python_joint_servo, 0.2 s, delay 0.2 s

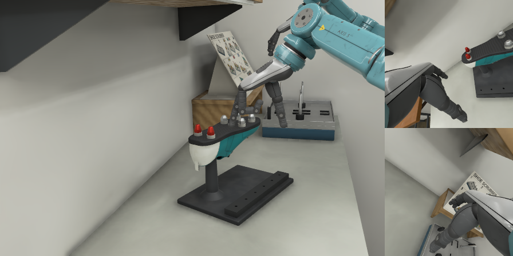R joints 118 42 -72 99 78 -98 55, 532 -196 353, 0 0 -100, 100 0 0, 96, tips 15 -12 123, 21 106 124, 4 106 125. L joints 145 84 -111 124 75 -89 58, 439 406 259, 1 0 -100, -93 -36 -1, 66, tips 15 8 124, 15 -102 125, 6 -44 74. Torso joints 276. Base. Camera 197 1125 470, 47 -84 -28, -88 -48 -5
right.servo_j([2.056, 0.726, -1.252, 1.732, 1.358, -1.711, 0.955])
right.gripper.move(0.096)
right.move_thumb(0.015, -0.012, 0.123)
right.move_index(0.021, 0.106, 0.124)
right.move_middle(0.004, 0.106, 0.125)
left.servo_j([2.527, 1.466, -1.934, 2.168, 1.315, -1.552, 1.016])
left.gripper.move(0.066)
left.move_thumb(0.015, 0.008, 0.124)
left.move_index(0.015, -0.102, 0.125)
left.move_middle(0.006, -0.044, 0.074)
torso.move(0.276)
base.move(0.000, 0.000, 0.000)

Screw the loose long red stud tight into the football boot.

left.servo_j([2.537, 1.541, -1.903, 2.166, 1.377, -1.528, 0.829])
left.gripper.move(0.070)
left.move_thumb(0.015, 0.012, 0.123)
left.move_index(0.015, -0.105, 0.123)
left.move_middle(0.007, -0.043, 0.073)
